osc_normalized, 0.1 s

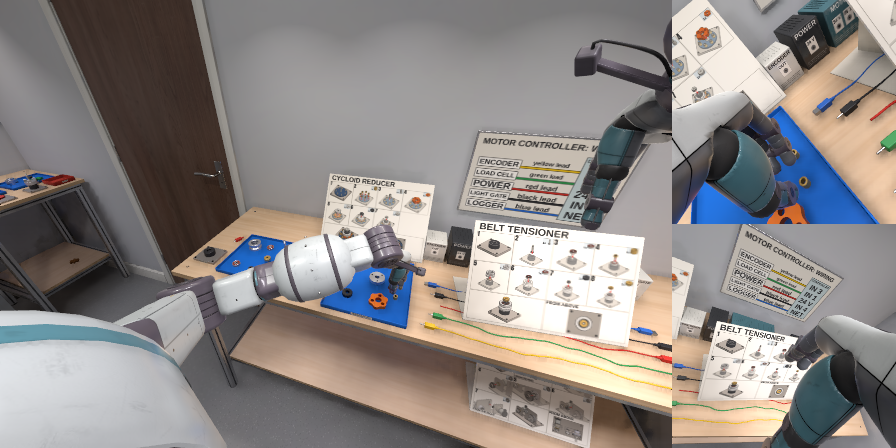R 694 -1 482, 0 0 -100, 100 0 0, 119, tips 21 -13 152, 30 130 154, 6 130 155. L 726 315 73, 3 1 -100, -98 -22 -3, 19, tips 21 -38 153, 34 -77 154, 9 -78 154. Camera 154 58 666, 64 56 -53, 66 -75 0

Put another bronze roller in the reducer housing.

[0.000, 0.001, 0.000, 0.000, 0.000, 0.000, -1.00, 0.000, 0.000, 0.000, 0.000, 0.000, 0.000, 0.000, 0.000, 0.000, 0.006, -0.006, -0.035, 0.000, 0.000, 0.000, 0.67, 0.000, 0.000, 0.000, 0.000, 0.000, 0.000, 0.000, 0.000, 0.000]
